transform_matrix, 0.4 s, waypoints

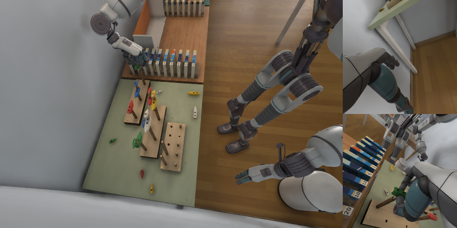R 661 -276 954, 2 15 -99, -83 55 6, 8, tips 25 37 133, 27 74 135, 9 56 79. L 249 382 652, 0 0 -100, -100 0 0, 119, tips 21 14 152, 30 -130 154, 6 -130 154. Base. Camera 618 406 1627, -6 -46 -89, -96 27 -8
right matrix: -0.552 -0.834 0.024 0.661 -0.823 0.549 0.146 -0.276 -0.134 0.061 -0.989 0.954; gripper: 0.008; thumb: 0.025 0.037 0.133; index: 0.027 0.074 0.135; middle: 0.009 0.056 0.079
left matrix: 0.000 -1.000 -0.001 0.249 -1.000 0.000 -0.001 0.382 0.001 0.001 -1.000 0.652; gripper: 0.119; thumb: 0.021 0.014 0.152; index: 0.030 -0.130 0.154; middle: 0.006 -0.130 0.154
base: 0.000 0.000 0.000

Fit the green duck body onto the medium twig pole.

right matrix: -0.545 -0.839 0.007 0.661 -0.829 0.540 0.146 -0.276 -0.126 0.074 -0.989 0.949; gripper: 0.000; thumb: 0.024 0.043 0.130; index: 0.029 0.067 0.132
left matrix: 0.000 -1.000 0.000 0.249 -1.000 0.000 0.000 0.382 0.000 0.000 -1.000 0.652; thumb: 0.021 0.013 0.152
